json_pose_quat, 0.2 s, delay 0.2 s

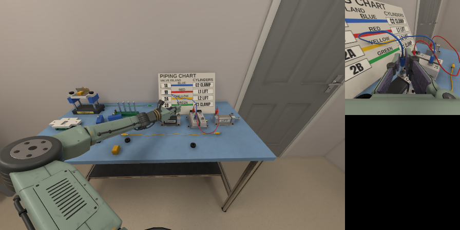R 829 -232 115, 41 -91 -9, -91 -41 0, 11. Base. Camera 241 -25 488, 79 -24 -57, -29 -96 0
{"arm": {"position": [0.829, -0.232, 0.115], "rotation": [0.364, 0.620, -0.400, 0.568], "gripper": 0.011}, "base": [0.000, 0.000, 0.000]}

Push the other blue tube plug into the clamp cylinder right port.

{"arm": {"position": [0.829, -0.234, 0.103], "gripper": 0.000}}
